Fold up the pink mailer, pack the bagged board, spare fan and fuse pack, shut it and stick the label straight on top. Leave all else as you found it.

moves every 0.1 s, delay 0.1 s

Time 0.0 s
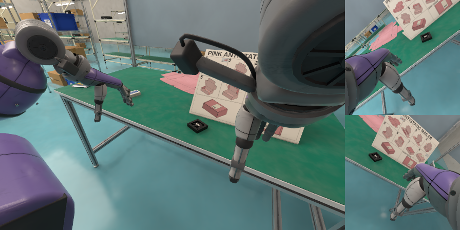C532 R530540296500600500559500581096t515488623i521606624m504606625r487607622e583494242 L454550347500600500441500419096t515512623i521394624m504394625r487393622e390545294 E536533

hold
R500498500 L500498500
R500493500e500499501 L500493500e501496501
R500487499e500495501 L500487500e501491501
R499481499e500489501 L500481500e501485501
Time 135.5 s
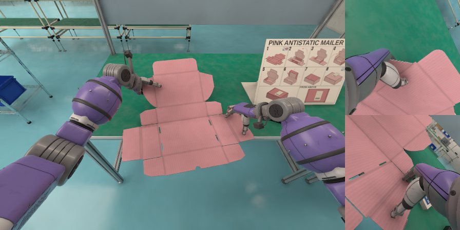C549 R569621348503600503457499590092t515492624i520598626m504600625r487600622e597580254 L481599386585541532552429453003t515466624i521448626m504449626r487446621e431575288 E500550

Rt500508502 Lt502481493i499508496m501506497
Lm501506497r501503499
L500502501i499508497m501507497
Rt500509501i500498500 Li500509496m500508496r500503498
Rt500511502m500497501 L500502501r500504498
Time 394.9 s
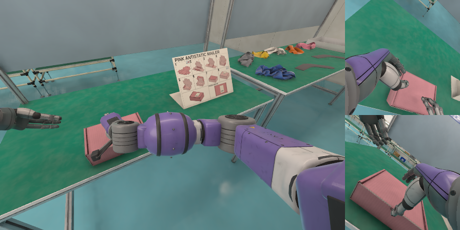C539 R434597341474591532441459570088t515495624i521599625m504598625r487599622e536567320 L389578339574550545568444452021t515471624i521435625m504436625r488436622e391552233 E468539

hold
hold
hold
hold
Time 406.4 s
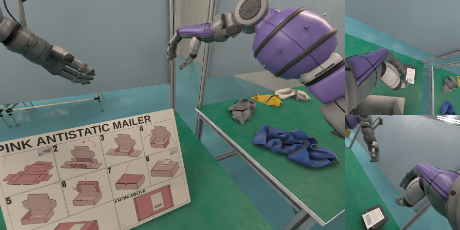C531 R503517372457587526425450544032t515523624i521571625m504570625r487571622e582525302 L435523363585550517547444431021t515471624i521435625m504436625r488436622e401527274 E488532

R496536502
R495553504500499500500
R495558504
R495564504
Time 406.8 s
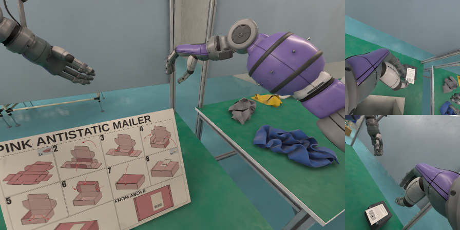C531 R501532373457587526425450543032t515523624i521571625m504570625r487571622e584532301 L435524363585550517547444431021t515471624i521435625m504436625r488436622e401527274 E488532

R495563504499499500500e503528495
R494563504e500526496
R494562504500499500500e498526496
R494553503
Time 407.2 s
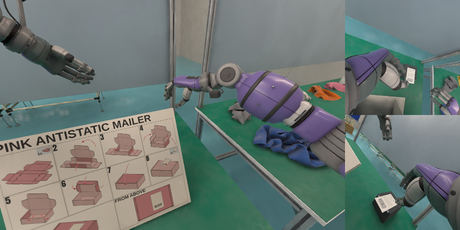C531 R499557374457587524424450543032t515523624i521571625m504570625r487571622e585543299 L435523363585550517547444431021t515471624i521435625m504436625r488436622e401526274 E488532

R496540502
R498523501
hold
hold
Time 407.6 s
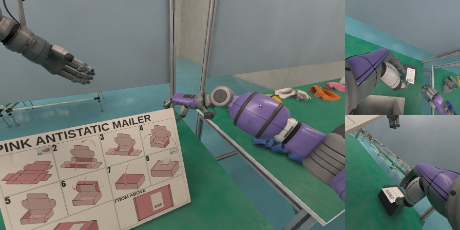C531 R498571375456587525424450542032t515523624i521571625m504570625r487571622e583552298 L435523363585550517547444431021t515471624i521435625m504436625r488436622e401526274 E488532

R500500500
R500502500500500501500
R500513500503499507500
R500525499508499515500
R500537499511500521500
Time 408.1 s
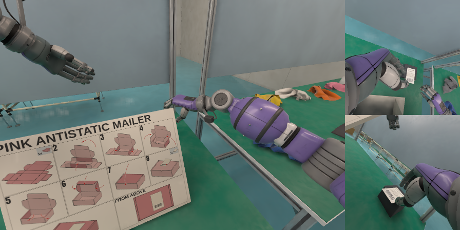C531 R497574375451583527427444540032t515523624i521571625m504570625r487571622e583554297 L435523363585550517547444431021t515471624i521435625m504436625r488436622e402526274 E488532

R499541501513501523500
R492539506512501521500
R483533511509501517500
R477519512505501511500
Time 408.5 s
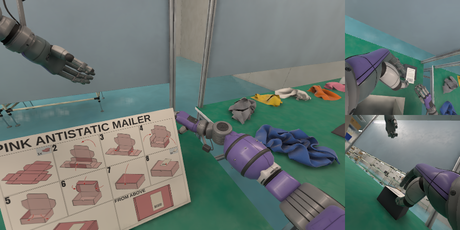C531 R494588377430559539448420528032t515523624i521571625m504570625r487571622e574579287 L435523363585550517547444431021t515471624i521435625m504436625r488436622e401526274 E488532

R477510511502501505500
R482502509
R487500507501500500500
R493500504
